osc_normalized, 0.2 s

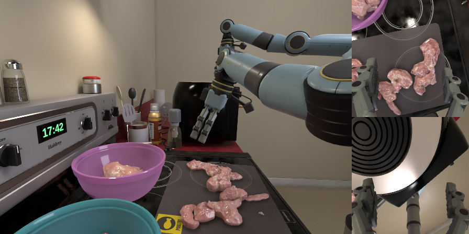R 619 5 1267, 0 0 -100, 0 -100 0, 104. L 399 425 1069, 32 11 -94, 44 -90 4, 97. Camera 9 877 1235, 74 -64 -19, -65 -76 1

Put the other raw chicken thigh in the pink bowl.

[0.000, 0.000, 0.000, 0.000, 0.000, 0.000, -1.00, -0.101, -0.244, -0.090, -0.007, 0.006, -0.085, -0.87]
